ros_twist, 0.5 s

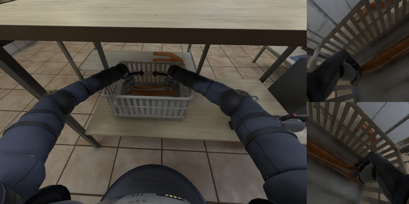R 732 -63 385, -2 -1 -100, 100 1 -2, 2, tips 16 37 124, 26 54 125, 3 55 124, -10 43 56, -22 42 51. L 729 185 385, -3 0 -100, -100 -1 3, 3, tips 16 -34 125, 17 -52 125, 5 -51 124, -10 -43 56, -22 -41 51. Base. Head 3 50. Camera 127 4 938, 64 3 -77, 5 -100 0

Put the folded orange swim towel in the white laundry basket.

right_twist: {linear: {x: -0.069, y: -0.001, z: -0.064}, angular: {x: -0.01, y: 0.32, z: 0.00}}
right_gripper: {position: 0.000}
right_thumb: {thumb_x: 0.000, thumb_y: 0.000, thumb_z: 0.000}
right_index: {index_x: 0.000, index_y: 0.000, index_z: 0.000}
right_middle: {middle_x: 0.000, middle_y: 0.000, middle_z: 0.000}
right_ring: {ring_x: 0.000, ring_y: 0.000, ring_z: 0.000}
right_little: {little_x: 0.000, little_y: 0.000, little_z: 0.000}
left_twist: {linear: {x: -0.069, y: 0.000, z: -0.064}, angular: {x: 0.00, y: 0.31, z: 0.00}}
left_gripper: {position: 0.000}
left_thumb: {thumb_x: 0.000, thumb_y: 0.000, thumb_z: 0.000}
left_index: {index_x: 0.000, index_y: 0.000, index_z: 0.000}
left_middle: {middle_x: 0.000, middle_y: 0.000, middle_z: 0.000}
left_ring: {ring_x: 0.000, ring_y: 0.000, ring_z: 0.000}
left_little: {little_x: 0.000, little_y: 0.000, little_z: 0.000}
cmd_vel: {linear: {x: 0.000, y: 0.000}, angular: {z: 0.000}}
head: {pan: 0.00, tilt: 0.00}
